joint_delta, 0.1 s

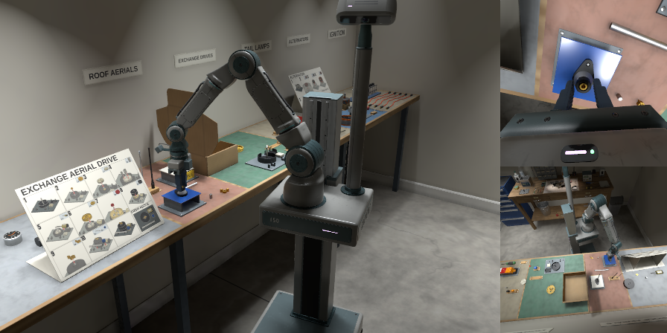R joints 93 30 16 111 -13 40 -166, 142 -467 937, -1 -1 -100, -99 -14 1, 33. Torso joints 544. Base. Camera 1414 423 1637, -84 -39 -38, -42 91 -2

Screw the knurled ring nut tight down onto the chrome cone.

R499500500500501500501467 B500500500
